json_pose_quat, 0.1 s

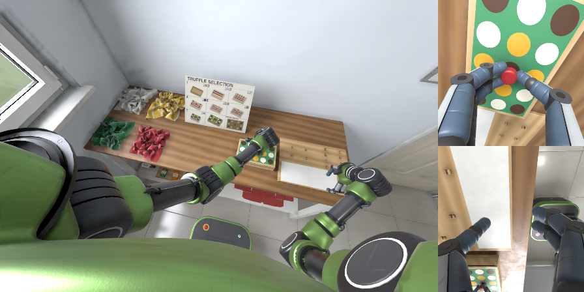R 453 -450 941, 0 0 -100, -100 -8 0, 60, tips 0 -39 146, 12 38 147, -12 38 146. L 581 -97 878, -4 -2 -100, 98 20 -5, 12, tips 0 15 144, 12 -14 146, -12 -15 146. Base. Camera 98 12 1709, 48 12 -87, 23 -97 0
{"right": {"position": [0.453, -0.450, 0.941], "rotation": [0.001, -0.734, 0.679, -0.001], "gripper": 0.060, "thumb": [0.000, -0.039, 0.146], "index": [0.012, 0.038, 0.147], "middle": [-0.012, 0.038, 0.146]}, "left": {"position": [0.581, -0.097, 0.878], "rotation": [0.012, -0.632, -0.775, 0.021], "gripper": 0.012, "thumb": [0.000, 0.015, 0.144], "index": [0.012, -0.014, 0.146], "middle": [-0.012, -0.015, 0.146]}, "base": [0.000, 0.000, 0.000]}

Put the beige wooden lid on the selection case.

{"right": {"position": [0.453, -0.449, 0.941], "middle": [-0.012, 0.038, 0.147]}, "left": {"position": [0.581, -0.095, 0.873], "rotation": [0.015, -0.631, -0.775, 0.022], "gripper": 0.000, "thumb": [0.000, -0.007, 0.133], "index": [0.012, 0.003, 0.138], "middle": [-0.012, 0.008, 0.135]}}
